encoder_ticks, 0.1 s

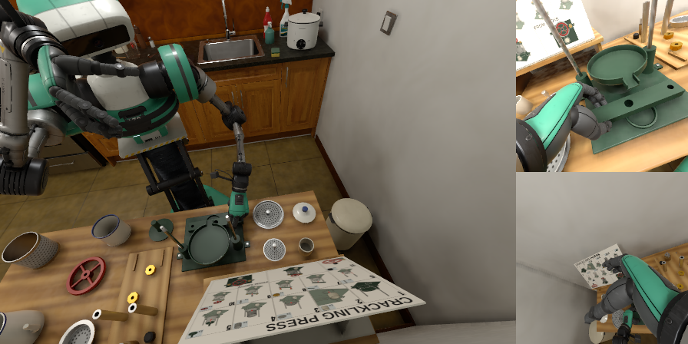R joints 87 9 -37 112 42 -105 131, 451 73 1395, 36 86 -36, 84 -47 -27, 96, tips 15 -12 123, 21 106 124, 4 106 125, -13 107 122, -28 104 102. L joints 1 34 -13 106 51 -52 3, 451 171 816, -3 -36 -93, -96 28 -8, 30, tips 15 -25 124, 24 -70 125, 7 -70 125, -10 -42 56, -22 -41 51. Torso joints 311. Base. Camera 843 151 1566, -58 24 -78, 44 90 -5
3040,2152,1628,3318,2521,854,3534,96,15,-12,123,21,106,124,4,106,125,-13,107,122,-28,104,102,2059,2434,1902,3257,2623,1461,2086,30,15,-25,124,24,-70,125,7,-70,125,-10,-42,56,-22,-41,51,311,0,0,2048

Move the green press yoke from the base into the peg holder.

3040,2152,1628,3318,2521,854,3534,96,15,-12,123,21,106,124,4,106,125,-13,107,122,-28,104,102,2049,2440,1908,3266,2628,1464,2084,15,19,-59,111,22,-53,120,6,-52,118,-11,-42,57,-21,-41,51,311,0,0,2048
